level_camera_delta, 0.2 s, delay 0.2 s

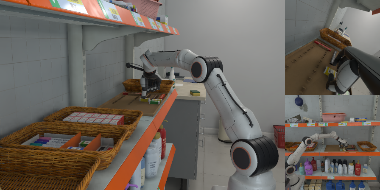R 18 328 1618, -11 98 16, 21 -14 97, 19, tips 24 38 155, 24 95 157, 9 62 106, -14 57 93, -30 55 84. Base. Camera 357, 0 19 98, 100 -1 0

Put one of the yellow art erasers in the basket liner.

R502509499500500500499t500500500i500500500m500500500r500500500l500500500 B500500500
